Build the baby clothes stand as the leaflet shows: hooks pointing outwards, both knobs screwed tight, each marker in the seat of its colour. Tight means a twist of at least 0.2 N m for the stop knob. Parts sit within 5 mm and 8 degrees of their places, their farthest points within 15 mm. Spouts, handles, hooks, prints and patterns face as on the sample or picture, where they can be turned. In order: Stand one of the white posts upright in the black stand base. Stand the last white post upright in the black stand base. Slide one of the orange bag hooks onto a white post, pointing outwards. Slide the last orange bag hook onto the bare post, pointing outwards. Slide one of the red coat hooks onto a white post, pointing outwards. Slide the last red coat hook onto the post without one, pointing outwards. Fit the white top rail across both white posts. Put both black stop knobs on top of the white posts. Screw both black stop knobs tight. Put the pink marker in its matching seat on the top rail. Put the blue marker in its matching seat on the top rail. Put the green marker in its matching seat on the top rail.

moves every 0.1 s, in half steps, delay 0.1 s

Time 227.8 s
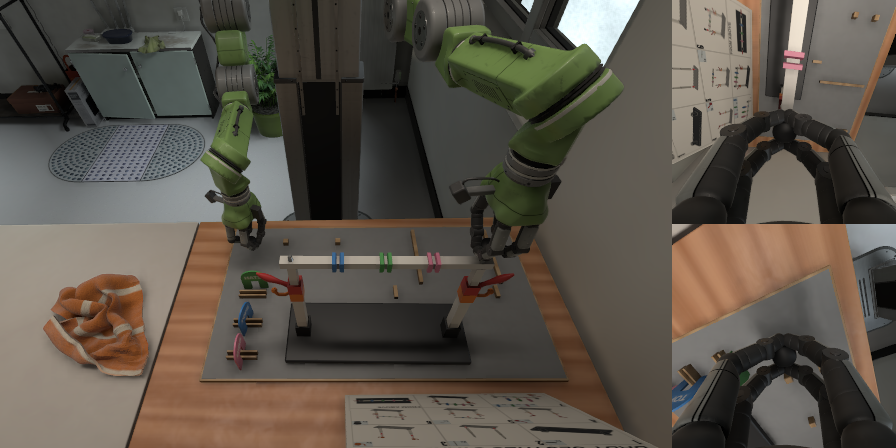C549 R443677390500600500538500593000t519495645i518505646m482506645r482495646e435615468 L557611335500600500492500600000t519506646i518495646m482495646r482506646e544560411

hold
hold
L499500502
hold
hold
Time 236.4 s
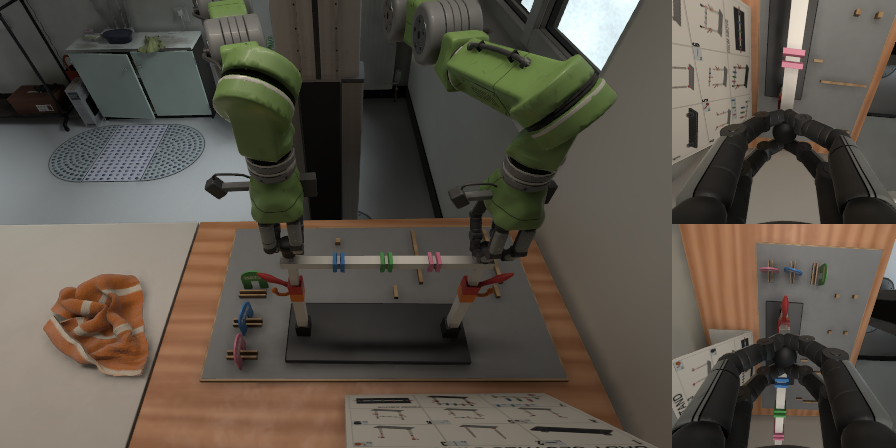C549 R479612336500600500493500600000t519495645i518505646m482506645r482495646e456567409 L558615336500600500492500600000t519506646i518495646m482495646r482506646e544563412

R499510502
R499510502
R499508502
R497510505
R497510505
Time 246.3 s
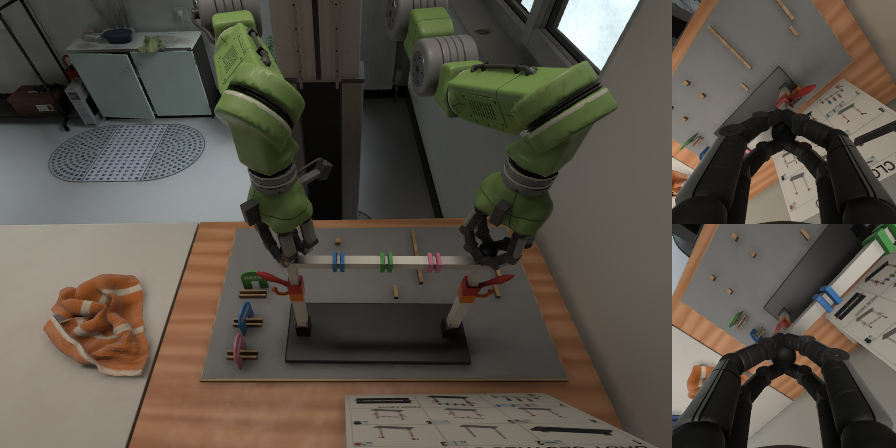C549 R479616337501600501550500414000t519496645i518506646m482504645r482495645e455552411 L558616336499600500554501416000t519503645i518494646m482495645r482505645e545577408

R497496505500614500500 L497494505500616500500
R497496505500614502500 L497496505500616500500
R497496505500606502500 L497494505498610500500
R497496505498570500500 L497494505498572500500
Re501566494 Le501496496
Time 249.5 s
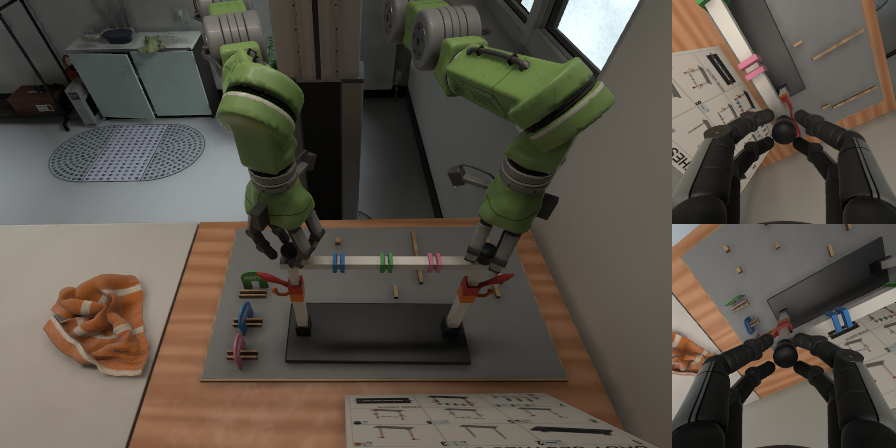C549 R479616337500600501597500474021t518481647i518519647m482519646r482481647e456566410 L558616336500600500533500594022t518519647i518481647m482481647r482519647e544564412

R497498503500386498500 L499498502500390500500
R497498503500384498500 L497498503500390500500
R497498503500384500500t500505500i500495500m500496500r500505500 L497496503500390500500t500495500i500505500m500505500r500494500
R497498505500384500500 L499496504502390500500
R499498504500402500500t500505500i500495500m500496500r500506500 L499498504500408500500t500495500i500505500m500505500r500494500
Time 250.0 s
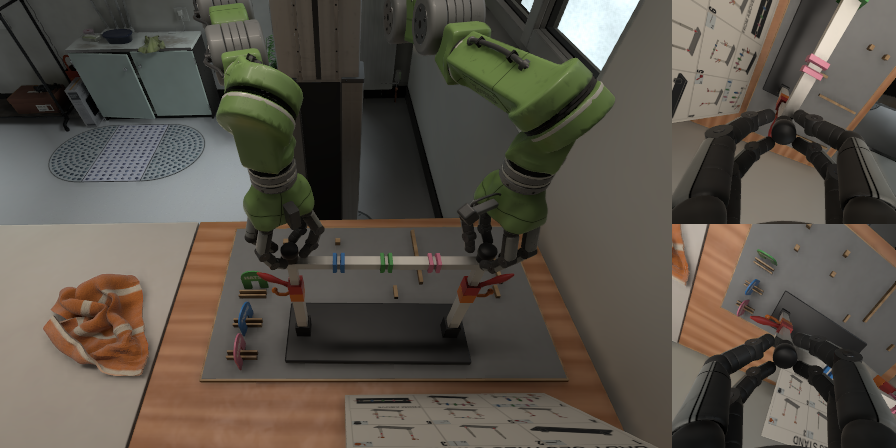C549 R479616337500600501573500569014t518485647i518515647m482516646r482484647e456570409 L558616336500600501441499581015t518515647i518484647m482484647r482515647e544557412

R499498504500432500500t500505500i500495500m500496500r500506500 L499498504500436498500t500495500i500505500m500505500r500494500
R499498504498462500500t500505500i500495500m500496500r500506500 L497498503500462498500t500495500i500505500m500505500r500494500
R497498505500482500500t500505500i500495500m500496500r500506500 L497496503500482500500t500495500i500505500m500505500r500494500
R497498505500518500500t500505500i500494500m500495500r500506500 L497498505500518500500t500495500i500506500m500505500r500494500
R497498503500566500500t500505500i500499499m500501500r500501499 L499498504500566500500t500494498i500509497m500508497r500491496
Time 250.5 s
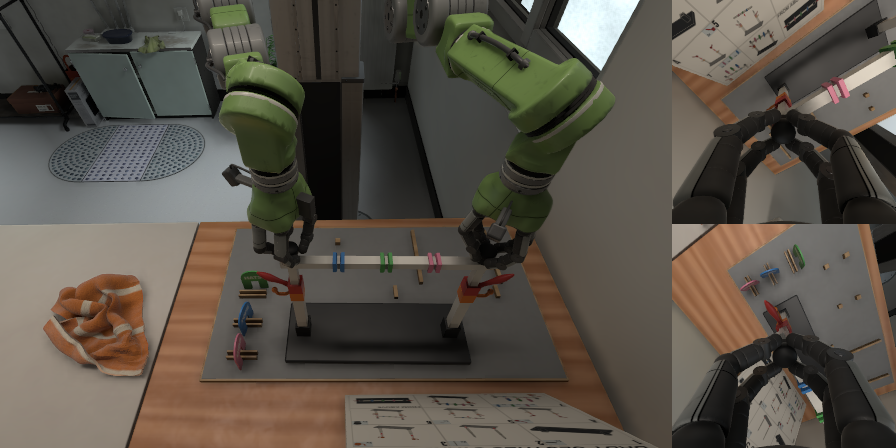C549 R479616337500600501549500587002t518492647i518510647m482512647r482491648e456570409 L558616336500600501421500561004t518509647i518489648m482489647r482509648e544555412

R497500505500600500500t500506497i500490495m500490496r500511495 L499498502500600500500t500483490i500526485m500526485r500473484
R497498505500612500500t500520489i500471483m500471484r500530482 L499498502500614500500t500471480i500542469m500541470r500458468
R497498505500614500500t500529480i500458469m500457470r500542468 L497496503498616500500t500469478i500544465m500543466r500456464
R497496505498614500500t500531478i500457466m500457467r500542465 L497496505498614500500t499471480m500541468r500457465
R497496505498614500500t500530479m500459469 L497494505500614500500i500542467
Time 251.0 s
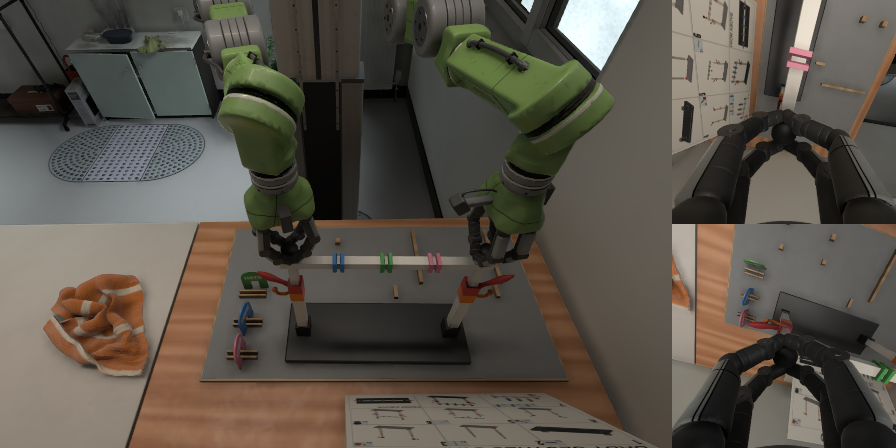C549 R479616337500600501599500511000t519496645i518505645m482507645r482496645e456566410 L558616336500600500504500600000t519503644i518494645m482495644r482505646e544561412

R499496504500614500500m500460469r500541467 L497494505500614500500
R497496505500616500500 L497496505500616500500
R497496505500616500500 L497496505500616500500
R497496505498614500500 L497496505500614500500
R497496505498614500500 L497494505500614502500
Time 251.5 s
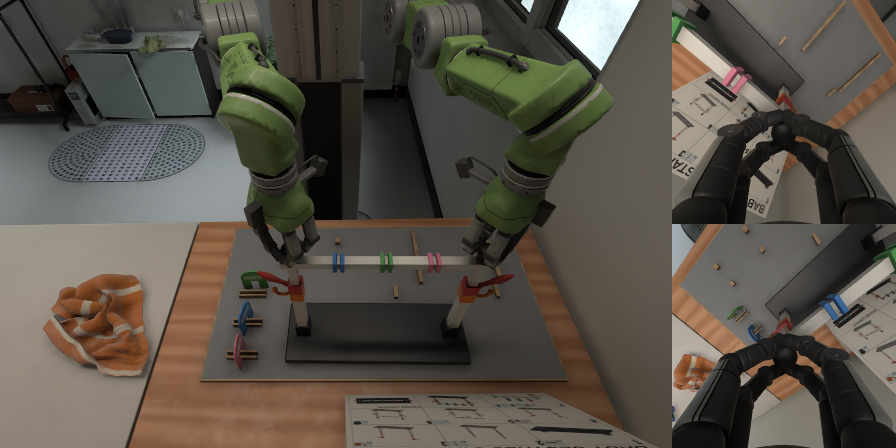C549 R479616337500600501562501422000t519496645i518505645m482506645r482496645e455560411 L558616336500600500587500550000t519503644i518493645m482495644r482505646e544565412

R497496505498614500500 L499494504500614502500
R497496505500614500500 L499496502498614500500
R497496503500614500500 L497496503498614500500
R497496505500614500500 L497496505500616500500
R497496505498614500500e501480496 L497494505500616500500e503558477
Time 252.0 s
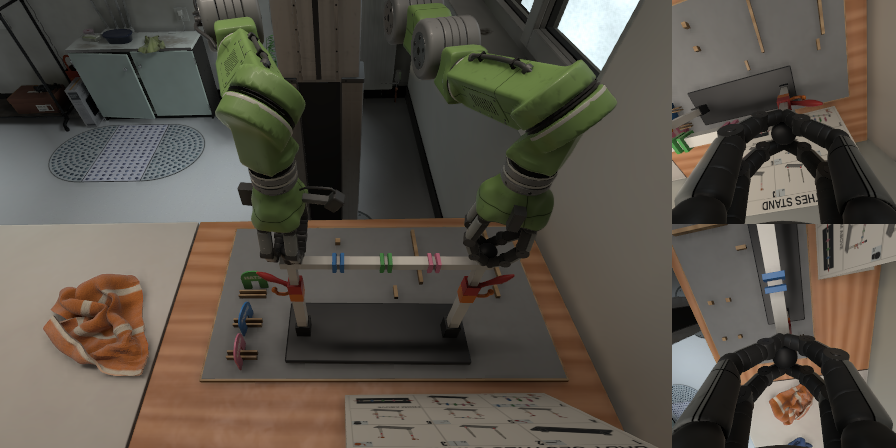C549 R479616337500600501467501406000t519496645i518505645m482506645r482496645e455553411 L558616336499600500588501453000t519503644i518493645m482495645r482505646e545569411

R497496505498614500500 L497494505500614500500
R497496505500614500500r500541466 L497494505498618500500
R497496505500614500500 L497494505498618500500
R495496505500614500500 L497494505498614500500
R497496505500614500500 L497494507500614500500
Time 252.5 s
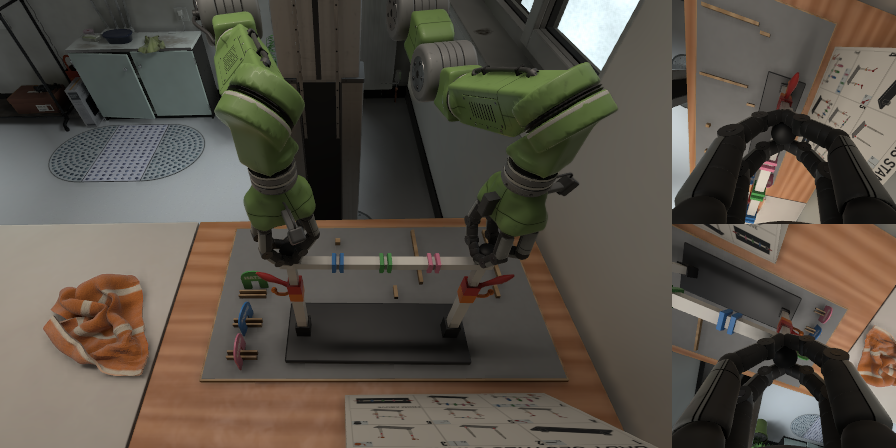C549 R479616337501600500403501477000t519496645i518505645m482506645r482496645e455553412 L558616335499600501507501400000t519503644i518493645m482495645r482505646e545578408

R497496505500592500500 L497494505500614500500
R497496505500548502500 L497494505498616500500
Rt499527481i500461470m500463472r500538470 L497496505498592500500
Rt499522486i500468478m500469480r500532478 L497494507500548500500
Rt499521487i500469480m500470481r500531479
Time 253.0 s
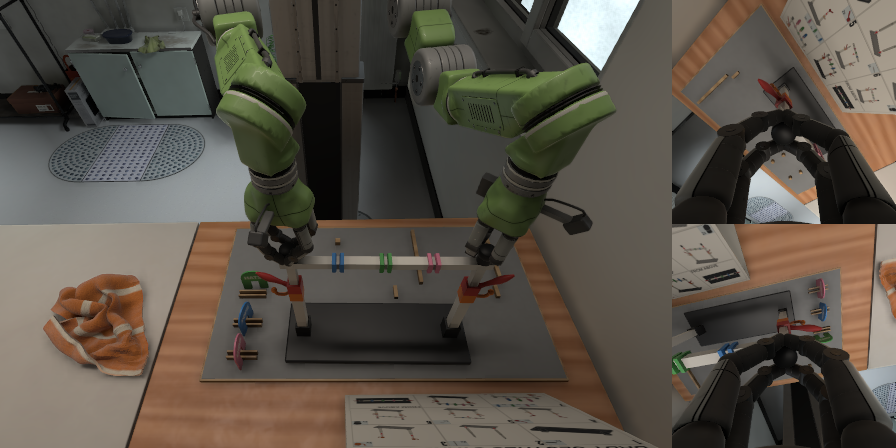C549 R479616337500600500402500518000t519496645i518505645m482506645r482496645e455553411 L558617335499600501432500427000t519503644i518493645m482495645r482505646e545579407

Rt500521487
hold
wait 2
R497494507 L496492507
R496494507 L496490507
hold
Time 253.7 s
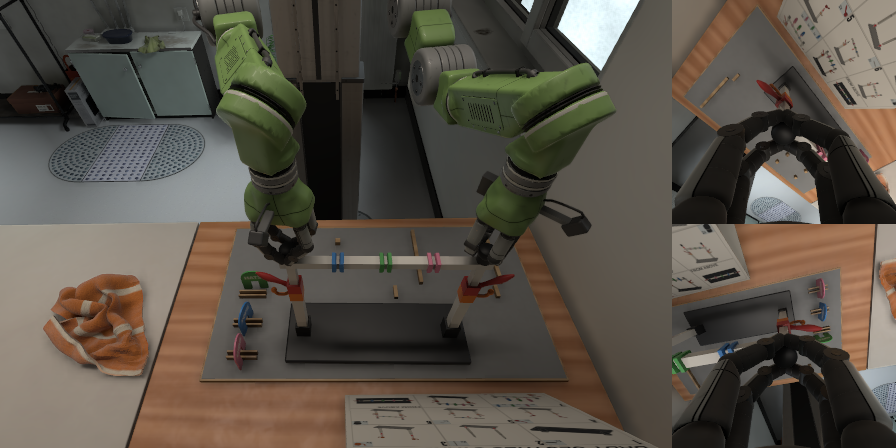C549 R479616337500600500402500518000t519496645i518505645m482507645r482496645e455553412 L558616336499600501432501427000t519503644i518493645m482495645r482505646e545579407

hold
hold
Rt499518489i500472482m500473483r500528482 L497492507498502500500t499476484i500539471m500536473r500461470
Rt499506495i500487492m500487493r500512492 Lt499490493i500521487m500519488r500479486
R497494505500502498500t499491500i500506500m500505500r500493500e501506494 L497494507500494500500t499509501i500497499m500496500r500504499
Rt500487501i500513501m500512501r500486501e501514494 L496494507500478500500t499515502i500488501m500487502r500513501
